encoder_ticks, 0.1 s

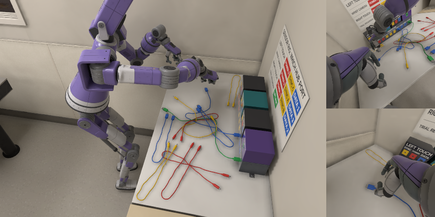R joints 109 13 -109 72 -122 41 -93, 630 62 88, 0 33 -94, 100 0 0, 14, tips 17 26 106, 17 68 108, 7 43 74, -10 40 66. L joints 41 25 0 133 49 -104 10, 420 155 169, -2 -17 -98, -89 45 -7, 14, tips 17 -26 107, 17 -68 108, 6 -43 74, -10 -40 66. Torso joints 467. Base. Camera 299 -1152 1041, 2 72 -69, 100 -6 -3
3289,2197,810,2872,663,2518,985,14,17,26,106,17,68,108,7,43,74,-10,40,66,2513,2327,2043,3566,2608,861,2162,14,17,-26,107,17,-68,108,6,-43,74,-10,-40,66,467,0,0,2048

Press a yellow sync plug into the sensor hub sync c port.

3289,2199,810,2873,663,2517,984,14,17,26,106,17,68,108,6,43,74,-10,40,66,2515,2326,2040,3567,2606,860,2164,14,17,-26,106,17,-68,108,6,-44,74,-10,-40,65,467,4,-11,2057
